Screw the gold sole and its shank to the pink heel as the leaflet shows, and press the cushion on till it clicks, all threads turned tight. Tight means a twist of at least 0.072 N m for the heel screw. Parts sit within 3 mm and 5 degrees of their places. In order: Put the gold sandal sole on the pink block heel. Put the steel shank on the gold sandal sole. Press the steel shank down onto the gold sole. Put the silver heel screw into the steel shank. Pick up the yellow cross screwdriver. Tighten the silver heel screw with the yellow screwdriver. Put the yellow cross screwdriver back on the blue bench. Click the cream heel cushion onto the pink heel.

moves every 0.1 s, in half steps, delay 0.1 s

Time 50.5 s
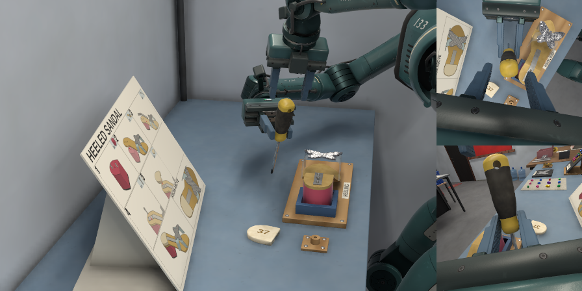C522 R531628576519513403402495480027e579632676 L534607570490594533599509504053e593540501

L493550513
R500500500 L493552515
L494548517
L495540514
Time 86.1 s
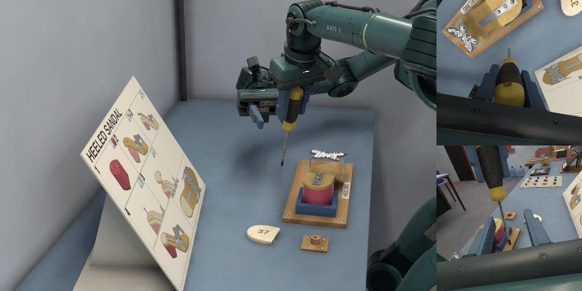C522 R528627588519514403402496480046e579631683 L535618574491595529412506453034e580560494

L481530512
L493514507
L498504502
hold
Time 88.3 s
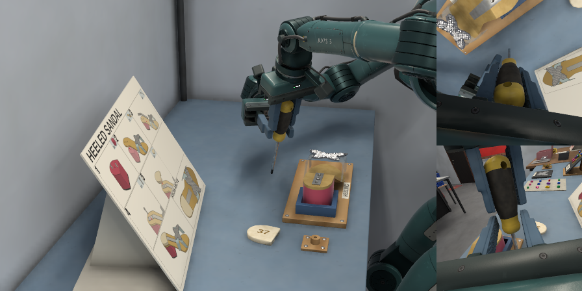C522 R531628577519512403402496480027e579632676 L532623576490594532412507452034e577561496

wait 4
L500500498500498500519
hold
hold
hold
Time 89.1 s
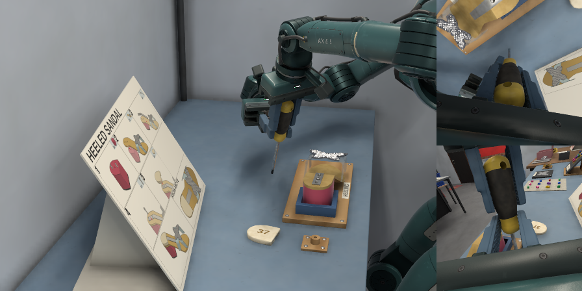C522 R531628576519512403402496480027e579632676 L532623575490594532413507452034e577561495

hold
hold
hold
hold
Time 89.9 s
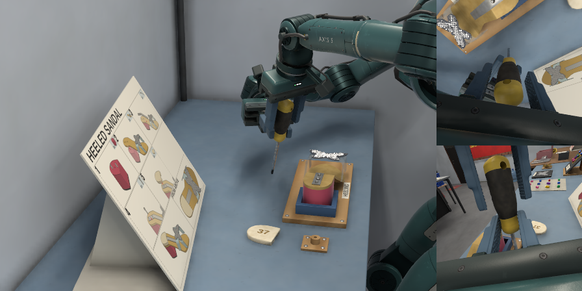C522 R531628577519512403402496480027e579632676 L532620574490594532413507451053e579561494

R499502506502500498500 L504436480500502502500
R494504517508502495500 L500422476500504502500
R483510536517508488500 L487416473498508502520e508492499
R475518555526512479500 L471412473496516504500
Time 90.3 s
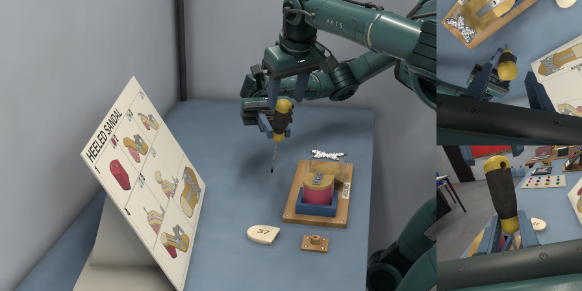C522 R529629580517517403402501483027e578630679 L531604569489594532411505454054e582561492

R467526575535518471500 L459422474493528507500
R460530592541522466500 L451434472489540509500
R455532603545528464500 L451458470487550511500
R454534609547532463500 L457484468487556513500
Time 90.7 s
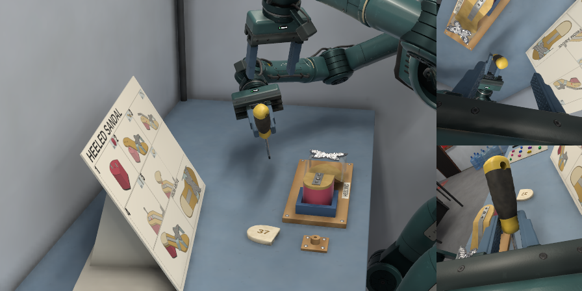C522 R523634596510538408403524499027e577624689 L523591564491595529403499475073e581556496

R452534611547536465500 L467508467487560515500
R454532611545540468500 L477528468487562515500
R456530607542542472500 L485544471487564515500
R456530607540544474500 L489560471485568513500
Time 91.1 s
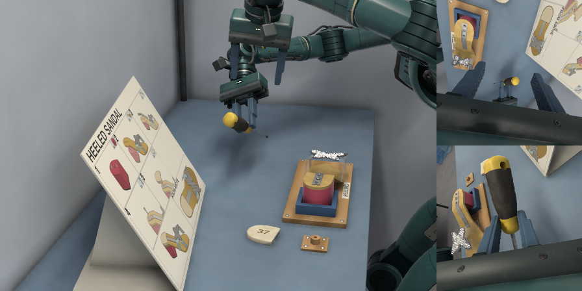C522 R512642622498568426419542541027e576610702 L516595556493597523404487526073e577557497

R454530607538546476500 L493570471485570511500
R456528607536548479500 L497576472487568511500
R456526609537550483500 L504582474487568511500
R456526609535552487500 L506586475487568509500
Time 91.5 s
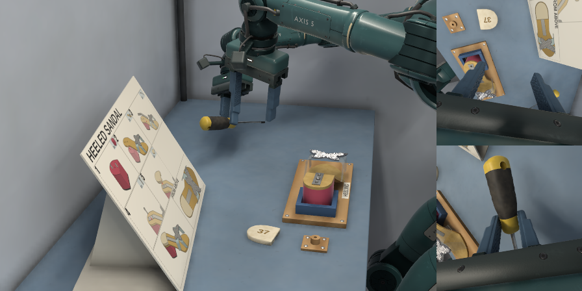C522 R504647643490584447443539572027e576603705 L516609551495598517426485566073e576562495

R454526609533554491500 L506588475489566507500
R454526611531556493500 L508592475488564505500
R456524609532558495500 L512594477488564505500
R456522609530558499500 L512594477490564505500e503536490
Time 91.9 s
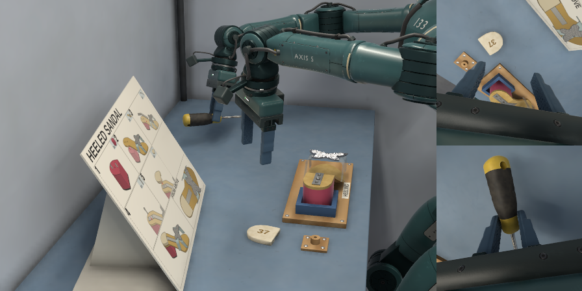C522 R493653669480596479485519597027e575596705 L518631545497600509472490596073e577571492

R459526602528554503500 L512596477490564503500e501532492
R464530590525546506500 L514600479490564501500e494526499
R474534567518536504500 L514596481490560501500
R484538542510522503500 L514588481492554501500
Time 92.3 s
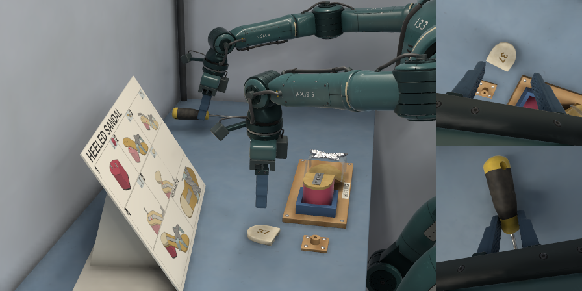C522 R486660688474597504519501598027e573597701 L521652541499600503518497598073e576577491

R492536519506510503500 L511568485494542501500
R497530506 L507546491496530500500
R500520500 L504524496498516500500
R500510498 L502510498500506500500
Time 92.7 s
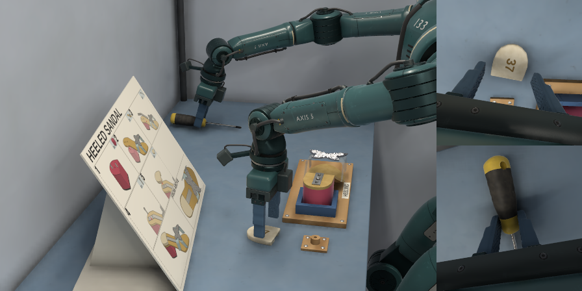C522 R485665691473596508524498597027e572599699 L523662538500600500540500591073e574578492

hold
L498500500
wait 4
L498500500
hold
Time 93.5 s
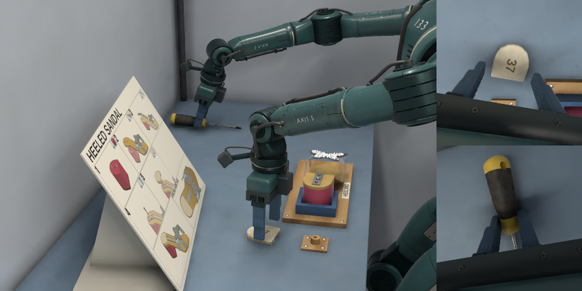C522 R485665691473596508524498597027e572600699 L523663538500600500542500591073e574578492

hold
hold
R500502500500500500500
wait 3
R500502500500500500519
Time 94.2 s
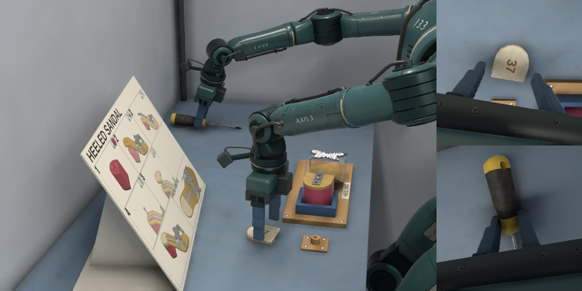C522 R485665691473596508524498597027e572599699 L523663538500600500542500591073e574578492

hold
hold
hold
R500498500 L500502500
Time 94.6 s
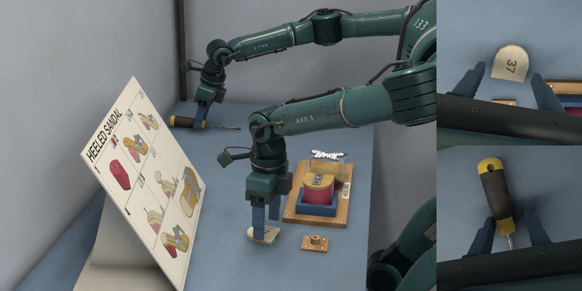C522 R485666691473596508524498597046e572600699 L523663538500600500542500591073e574578492

R502496498 L500504502
R506490497498500498500 L500510502e494490505
R508480497 L502516500e487486511
R510468497 L502518500500502500500
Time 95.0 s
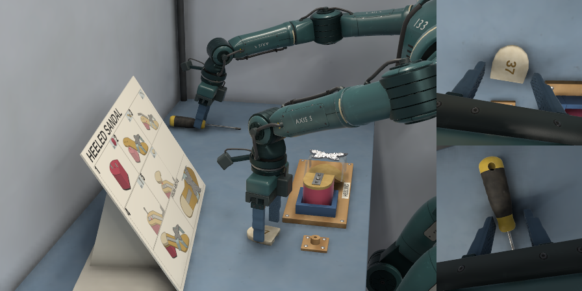C522 R486663691474596508524499597046e573598700 L523665538500600500542500591073e573576493

R512460495 L502516500
R512458497 L502514500
R510464497 L500508500
R508476497 L500504500
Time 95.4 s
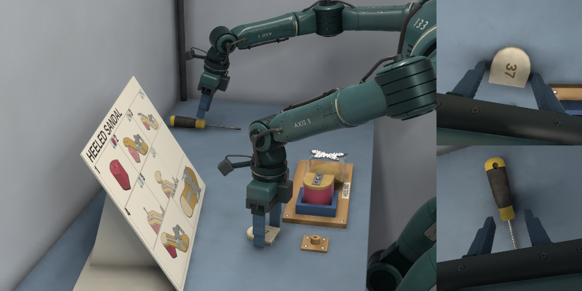C522 R488656690473596508524499597046e574595704 L523668538500600500542500591073e572576494

R504486498 L500502500
R502494500
hold
hold
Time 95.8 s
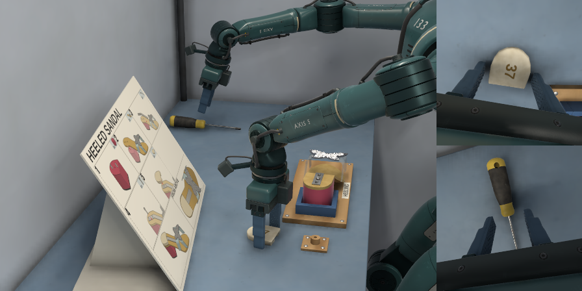C522 R488653690474596507524499597046e575593706 L523668538500600500542500591073e571576494

L500500500500500500460
L500500500500500500460
L500500500500500500460
L500500500500500500460
L500502500500500500490
